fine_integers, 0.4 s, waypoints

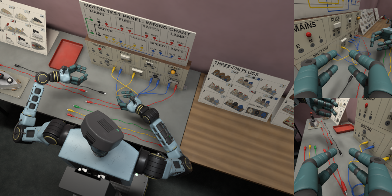R 408 55 150, 35 87 -35, 93 -37 0, 22, tips 18 -19 131, 19 19 131, -19 19 131, -19 -20 131. L 449 287 211, 55 -78 -29, -82 -58 0, 23, tips 19 20 131, 19 -20 131, -19 -19 131, -19 19 131. Base. Camera -173 -251 1682, 37 10 -92, 32 -95 2
40835,5476,14952,-17876,-12045,-12462,2249,1843,-1927,13121,1857,1942,13085,-1857,1935,13074,-1857,-1959,13090,44915,28719,21057,19206,-9977,14254,2311,1862,1969,13106,1857,-1962,13110,-1857,-1932,13140,-1857,1949,13148,0,0,0

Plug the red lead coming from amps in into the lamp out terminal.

37522,22130,8780,-15969,-14615,-10212,2281,1844,-1920,13127,1857,1915,13112,-1857,1962,13080,-1857,-1984,13098,44902,28749,21049,19196,-9987,14263,2311,1862,2002,13096,1857,-1958,13116,-1857,-1962,13148,-1857,1976,13156,4,6,1
